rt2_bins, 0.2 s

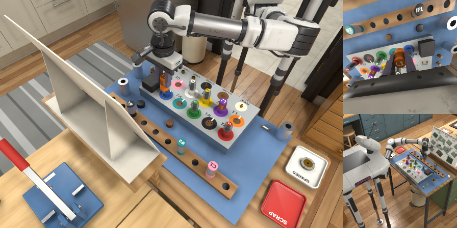R 747 -65 1049, 1 0 -100, 0 -100 0, 25. Base. Camera 1123 299 1572, -45 -39 -80, -66 75 0

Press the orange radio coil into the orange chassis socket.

0 112 162 128 126 129 128 255 128 128 128
